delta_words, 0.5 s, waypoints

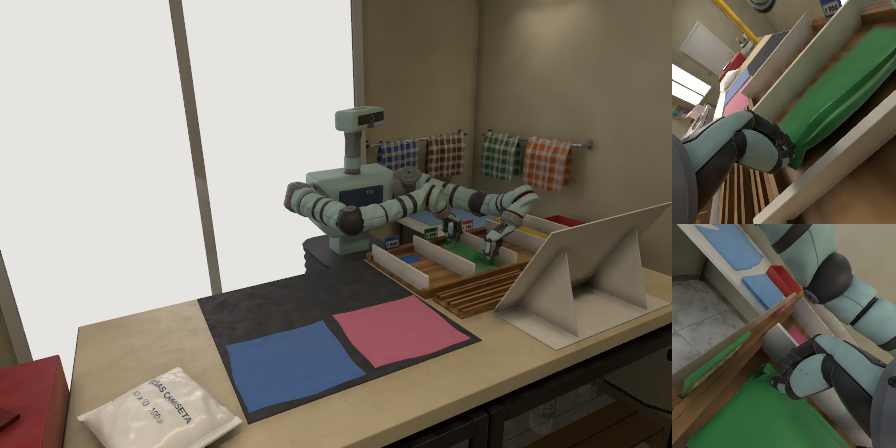R 377 558 1492, 1 100 0, 90 0 44, 1, tips 13 35 103, 18 48 104, 3 48 105. L 463 558 1310, 0 100 0, 90 0 43, 0, tips 13 -38 102, 19 -48 105, 3 -48 103. Base. Camera 589, -2 31 95, 100 5 0

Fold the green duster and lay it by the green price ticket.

R left 2 up 8 tipaway 0 open 18t499488502i500507501m500506501 L left 2 up 8 near 2 cw 1 open 19t499514503i499493500m500493501 B500500500
